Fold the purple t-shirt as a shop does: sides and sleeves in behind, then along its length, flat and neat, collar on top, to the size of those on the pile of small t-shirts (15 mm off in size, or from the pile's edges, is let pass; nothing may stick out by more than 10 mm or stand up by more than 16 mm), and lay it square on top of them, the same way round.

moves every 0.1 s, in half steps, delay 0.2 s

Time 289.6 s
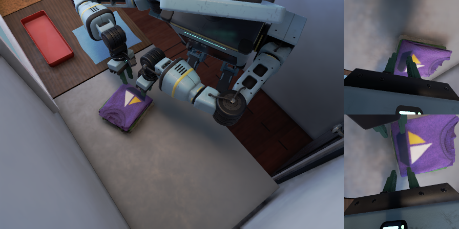C565 R459738403514596477446488417028e410693480 L479737389482598498446489417028e552686345

R500504500 L500504500
R500510500 L500510500
R500518500 L500516500
R500522500 L500520500
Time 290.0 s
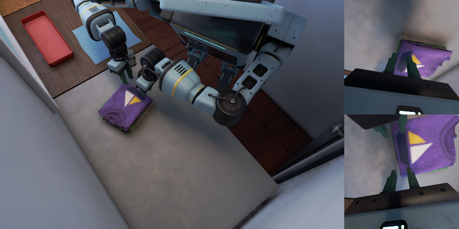C565 R459739403514596477446488417028e410693480 L479738389482598498446488417028e552687345

R500522500501500499500 L500522500501500499500
R500522500 L500524500
R500522500 L501524501
R501522501 L501522501
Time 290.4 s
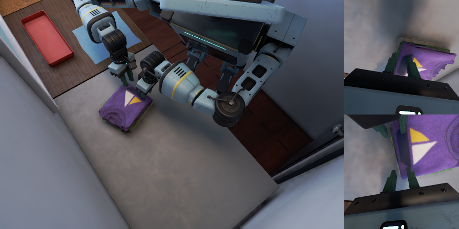C565 R459743403514596478446489417028e410694480 L479742389483598498446489417028e552689345

R500518500 L500516500
R500512500501500499500 L500512500
R500508500 L500508500501500499500
hold
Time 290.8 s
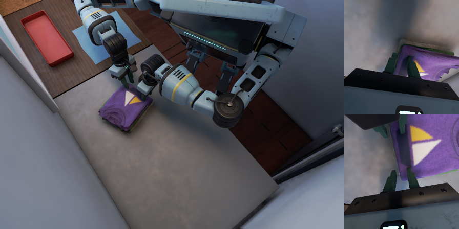C565 R459748403514596478446489417028e410696481 L479746389483598499446489417028e552692345

hold
R499504499500500500497 L500502497500500500497
hold
R499504499 L499504499501500499497
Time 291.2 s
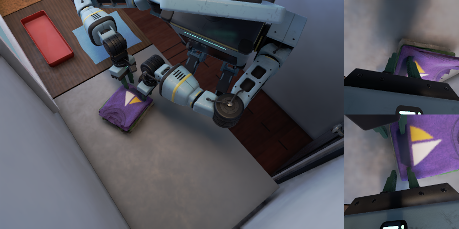C565 R459748403515596478446489417028e410696481 L479747389483599499446490417028e552692346

R499504499501500499497 L497504497
R497504497 L500504497501500499497
R499504499503500500497 L500504497
R499504499 L499504499500500500497
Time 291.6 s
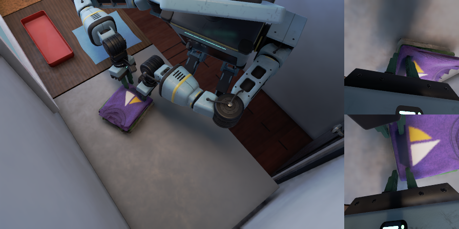C565 R459748402515596478446489416022e410696480 L479747389483599499446490417020e552692345

R499506499501500499497e500494497 L497504497
R499504499 L499504499501500499497
R499504499501500499497 L500504497
R497506497 L500504497501500499497
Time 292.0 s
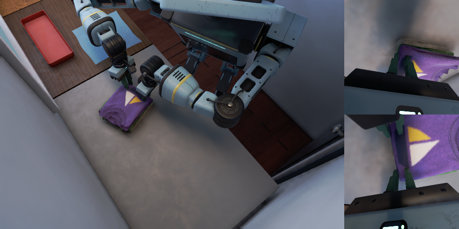C565 R459748402515596478446489416017e410695480 L479747388483598499446490417015e552692345

R497504497503500500497 L499504496
L497504497501500499497
R499506499501500499497 L497504497
R497506497 L499504496
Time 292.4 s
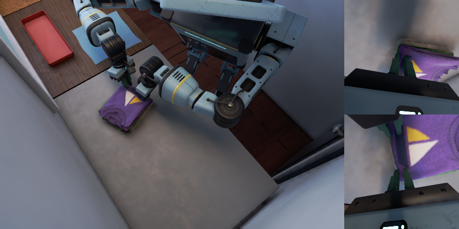C565 R458748401515597479446490416013e410695479 L479747388483599500446491417011e552692345

R497506497500500500497 L499504496
R497506497 L497504494500498500497
R497506497503500500497
R496506496 L497506494
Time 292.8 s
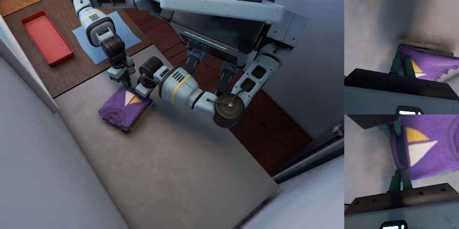C565 R458748401516596479446490416008e410695479 L478747388483599501445491417008e552692345

L496506493
R496506496
L497506494
hold
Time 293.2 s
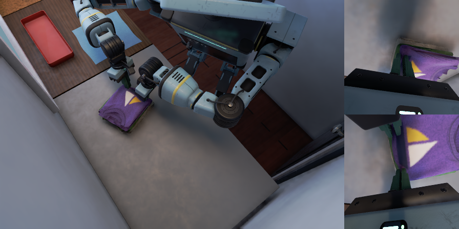C565 R458748401516597480446491416003e410695478 L478747387483599501446491416008e552692345

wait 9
R497502497 L499502496501500499500
R496498499501502499500 L499498496
R497494500503502497500 L500496497503500497500
R500492503504500499500 L500492500503500497500
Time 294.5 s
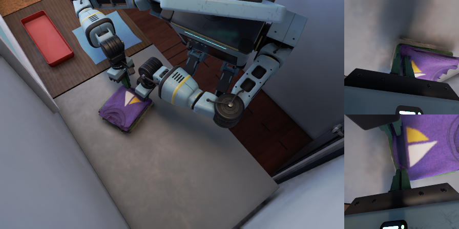C565 R458747400516597480446491416003e410695478 L478746387484599501446492416008e552692345

R501494504504500499500 L500494503504500496500
R503496506506500497500 L503496506504500496495
R503496508506500497500 L504498510506500497500
R506498511506500497500 L506498511506500497500
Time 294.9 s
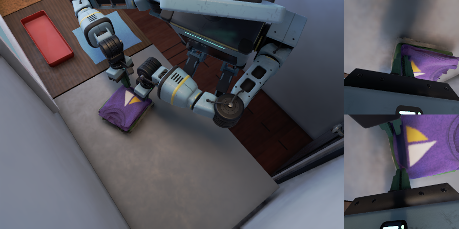C565 R458746401518597482446494416002e410695478 L478745387486599504446495416006e552692346

R506500511504500496500 L506500511
R504500510503500497500 L504500510503500497500
hold
hold
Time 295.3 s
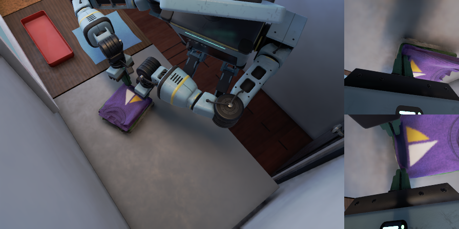C565 R459746403520597486446499416002e410695478 L479745389488599507446499416003e552693346

hold
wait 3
R503500503 L503502503
R503502506501500499500 L503502506
R503502508 L504500507501500499500
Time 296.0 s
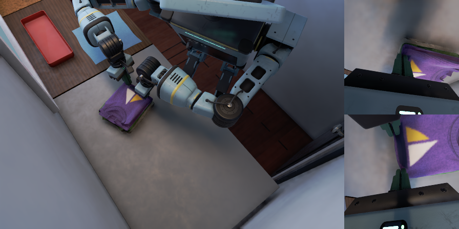C565 R459746404520597486446500416002e410695478 L479745390489599508446501416003e551693346

R503502508503500500500 L504500507
R504500507 L504502507
R503500506 L503502506503500500500
R501500504 L501500504
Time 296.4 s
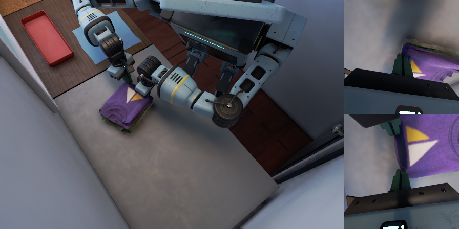C565 R460746405521597487446501416002e410695479 L480745391489599508446501416003e551693346

hold
hold
hold
R500500500501500499514 L500500500500500500514
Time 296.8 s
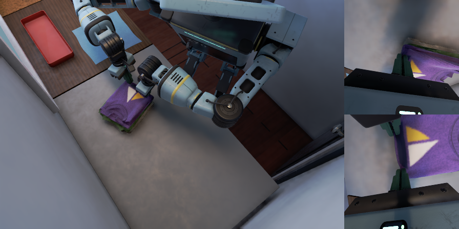C565 R460746406521597488446501416002e410694479 L480745392489599510446502416003e552694346

L500500500500500500513
hold
hold
hold
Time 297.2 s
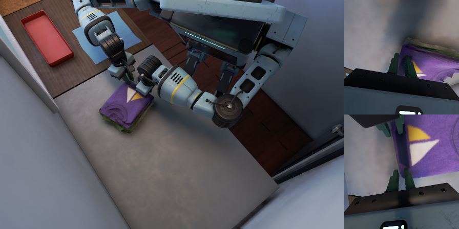C565 R460746406521597488446502416016e410695479 L480745392489599510446502416016e552694346

hold
R500484500499500501500 L501486501497500500500
R500468500 L500468500e499474499
R496454490499500501500 L496452490499500501500e501466496
R485448475499500501500 L485448475500500503500
R474458458 L475458459
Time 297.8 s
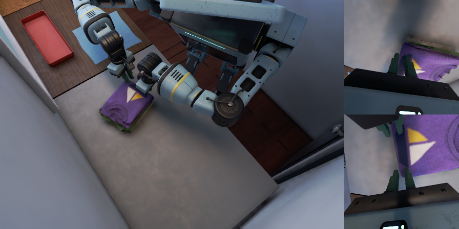C565 R460741406521597488446501416016e410693479 L480740392489599508445501416016e551691346

R467474445 L468474447503500503500
R464490440501500499500 L464490443
R462496438503500497500e499502455 L464498440504500501500
R461500440e502502452 L464500440506500503500
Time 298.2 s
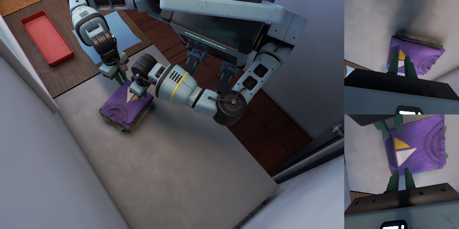C565 R454733396521597487446501416016e409693472 L475732383487599510445501416016e552687345

R461502440501500499500e503504450 L462502438506498503500
R465508441503500497500e505504449 L462510441506498500500
R467514445506500497500 L464516445506500500500
R470516457 L471518455
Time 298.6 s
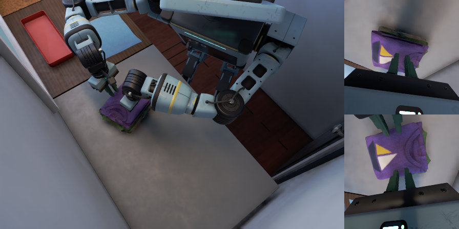C565 R446733383523597490446504416016e409694462 L467732369486598514446504416016e550688347

R480516469501500499500 L480516469503500500500
R490510485 L490508485
hold
L500500500
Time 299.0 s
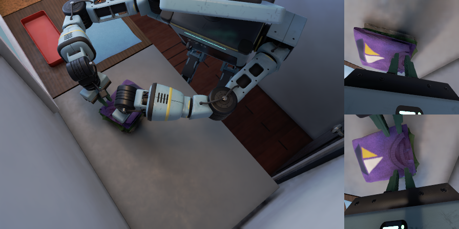C565 R441737374525597493446507416016e411695453 L461736361487598518446508416016e545689351

hold
R501500499501500501484
R506500497501500504500 L508500497499500501500
R510502496500500508500 L518498493499500504500
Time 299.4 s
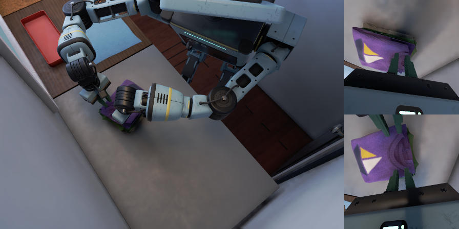C565 R441737374524597492446507416016e411695453 L461736361487598517446507416016e545689351

R517504494502500513500 L530496487497500506500
R520504491503500517500 L535496484497500506500e540496464
R521506490505498518500 L536496480497500506500
R518510490503498517500 L538498478497500506500
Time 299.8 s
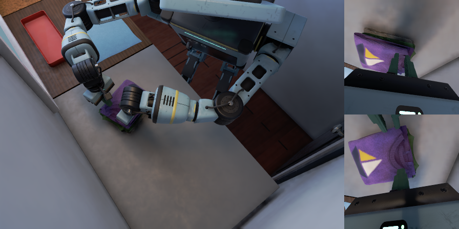C565 R443737373517598494446504416000e411695450 L466735359484597515445504416016e550690347

R518518490503500511500 L538500478497500503500
R518524490 L535500478499500501500
R514528491501500501500 L528500483
R510524493 L518500487
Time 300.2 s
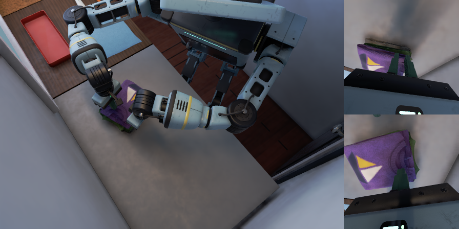C565 R447740371506600496446500416000e413695444 L474735354480597513445500416016e560690340

R506514497 L510500493
R503504500
hold
hold
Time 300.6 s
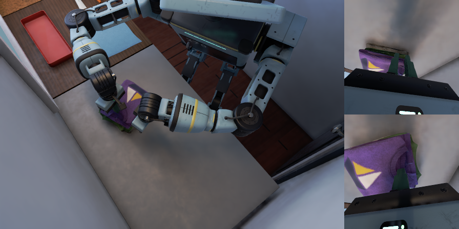C565 R449744369506600496446500416000e414697442 L477735352480597513445500416016e565691337

hold
R500502500
R500506500
R500510500
R500510500
R500510500
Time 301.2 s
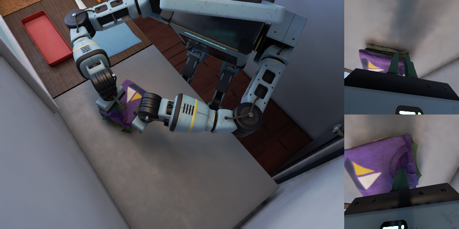C565 R449745369506600496446500416000e414698442 L477735352480597513445500416016e565691337

R499512499
R499512499
R500512500
R501512501
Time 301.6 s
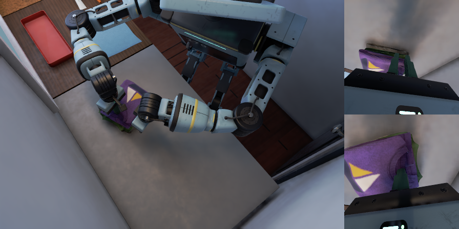C565 R449748369506600496446500416000e414699442 L477735352480597513445500416016e565691337

R500512500
R500500500
hold
hold
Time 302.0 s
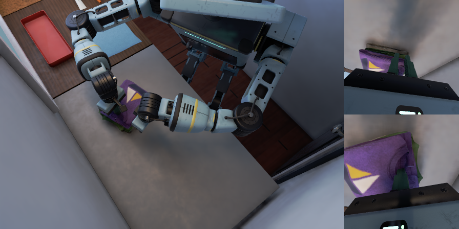C565 R449749369506600496446500416000e414699442 L477735352480597513445500416016e565691337

hold
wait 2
R499502499
R497502497
R496502496
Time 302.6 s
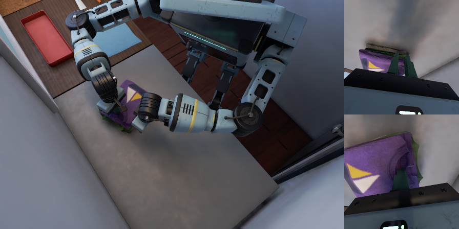C565 R449749369506600496446500416000e414699442 L477735352480597513445500416016e565691337

R496502493
R496502493499500501500
R496502493
R496502493
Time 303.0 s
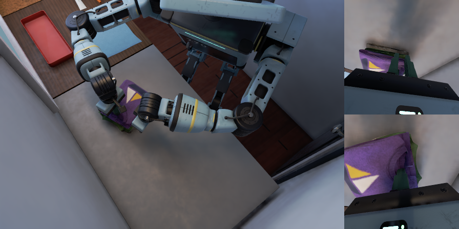C565 R449749368506600496446500416000e415699441 L477735352480597513445500416016e565691337

R496502493
R496502493
hold
R497502497
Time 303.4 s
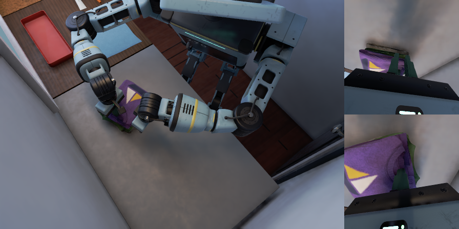C565 R448749367506600496446500416000e415699441 L477735352480597513445500416016e565691337

R497502497
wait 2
R497502497
R496502493
R494502492
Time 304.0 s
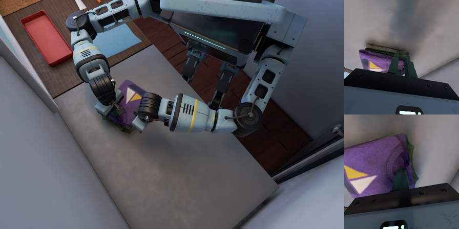C565 R448749367506600496446500416000e415699440 L477735352480597513445500416016e565691337

R496502493
R496502493
R494502494
R496502496
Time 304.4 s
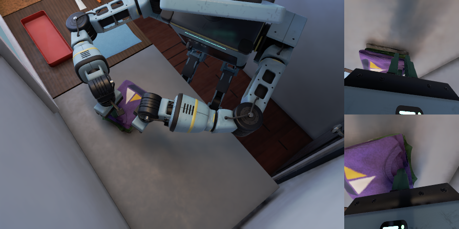C565 R447749366506600496446500416000e415699440 L477735352480597513445500416016e565691337

hold
hold
R499490499 L500500500500500500510
R499480499 L499500499
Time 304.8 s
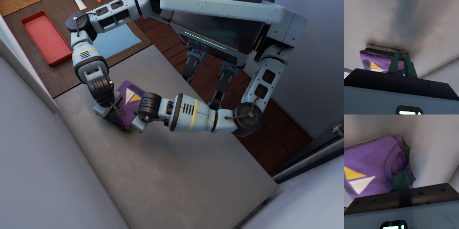C565 R446749365506600496446500416000e415699439 L477735352480597513445500416016e565691337

R500470500 L494500500
R497464503499500499500 L492500503501500499500
R489466514496500496500 L482502510
R481472526496500493500 L471506516501500496500
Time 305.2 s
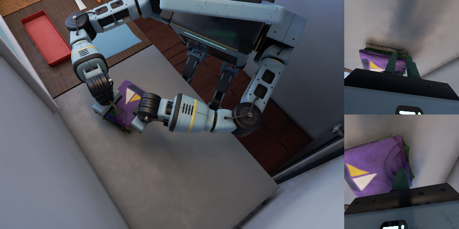C565 R446744365506600496446500416000e415698439 L477735352480597513446501416026e564691337

R476480533496500493500 L464508520503500494500
R478488534496500493500 L461508520
R482496533497500494500 L464510520500500497500
R485498527497500494500 L466510520500500497500
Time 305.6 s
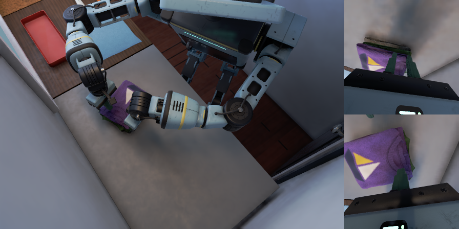C565 R442739370510599492446499416000e412696446 L470736355483597515446504416026e557691341

R489500520 L473508519500500497500
R493500516500500497500 L480506514500500497500
R497500509 L490504507
hold
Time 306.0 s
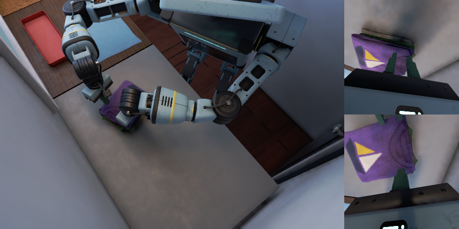C565 R439738376514599491446499416000e411695454 L464738359486598516446505416026e549691348

hold
hold
R499502499 L499502499500500500474
R499504496 L497504497499500501500
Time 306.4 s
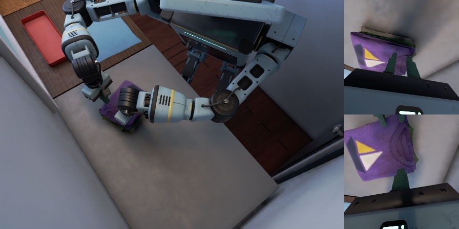C565 R439738377514599491446500416000e410695456 L463738360486598515446505416026e547691349

R498508493500500503500 L496504496496500501500
R500510492501500504500 L497506494496500501500
R500510492504500504500 L496506496496500501500
R498510493 L496508496496500501500
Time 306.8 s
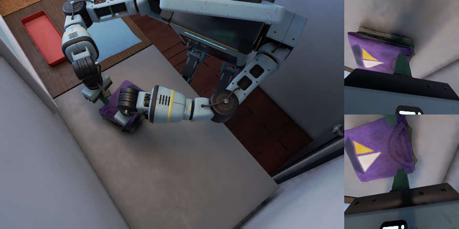C565 R439739376513599491446499416000e410696455 L462739359485598514446504416000e547691349

R497512494501500504500 L496508496
R499512496 L497510497497500500500
R499512496 L499512499
R499512496 L499512499
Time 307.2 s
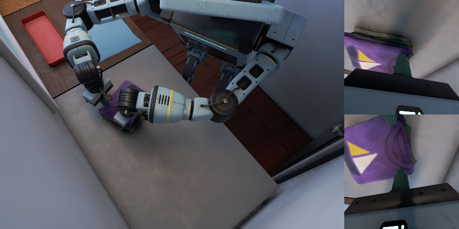C565 R438742374510599493446500416000e411697452 L461741358485598511446501416000e547692350

R499510496 L499510499
R500506497 L500506500
R500504500 L500504500
hold
